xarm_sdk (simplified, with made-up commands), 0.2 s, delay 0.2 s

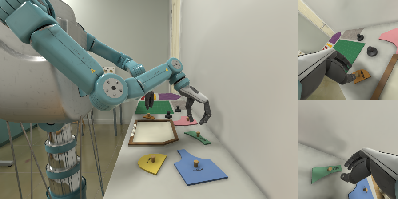R 571 -143 91, -1 0 -100, 83 -55 0, 23, tips 15 27 124, 21 66 126, 4 66 125. L 421 174 67, 0 0 -100, -48 -88 0, 23, tips 15 -28 124, 21 -66 126, 4 -66 125. Base. Camera 308 -751 319, 12 97 -22, 99 -13 -1
right.set_servo_cartesian([570.7, -143.0, 90.9, -179.8, 0.4, 56.4])
right.set_gripper_position(208)
right.move_thumb(15.1, 27.4, 124.5)
right.move_index(21.0, 65.9, 125.5)
right.move_middle(4.2, 65.9, 125.4)
left.set_servo_cartesian([421.4, 174.3, 67.4, 179.9, 0.1, -28.4])
left.set_gripper_position(206)
left.move_thumb(14.9, -27.8, 124.2)
left.move_index(21.1, -65.8, 125.6)
left.move_middle(4.2, -66.5, 125.3)
base.move(0.0, 0.0, 0.0)

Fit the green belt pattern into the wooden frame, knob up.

right.set_servo_cartesian([592.3, -113.4, 64.4, -180.0, -0.1, 51.9])
right.set_gripper_position(203)
right.move_thumb(15.1, 28.2, 124.0)
right.move_index(21.0, 65.9, 125.6)
right.move_middle(4.2, 65.6, 124.9)
left.set_servo_cartesian([420.7, 174.4, 61.6, 179.9, 0.0, -28.7])
left.set_gripper_position(210)
left.move_thumb(14.8, -26.8, 124.4)
left.move_index(21.0, -66.1, 125.7)
left.move_middle(4.3, -66.7, 125.4)
base.move(-0.1, 0.1, 0.0)
